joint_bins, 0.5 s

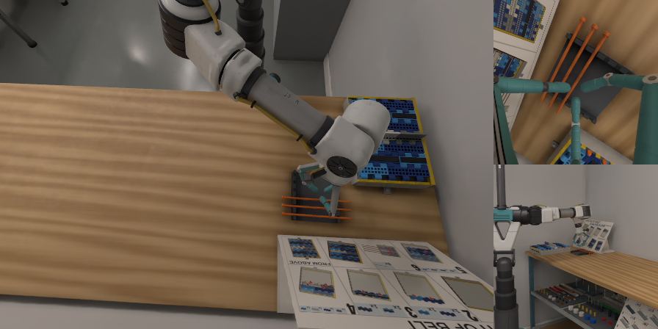R joints 99 66 -107 64 -94 73 61, 610 -585 42, 13 -19 -97, -47 85 -23, 19, tips 0 -16 168, 14 8 167, -14 8 167. Torso joints 347. Base. Camera 511 -807 682, -19 28 -94, 84 55 0

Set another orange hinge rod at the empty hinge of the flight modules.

123 126 128 124 129 125 127 28 128 128 128 128 128 128 128 128 128 128 128 128 128
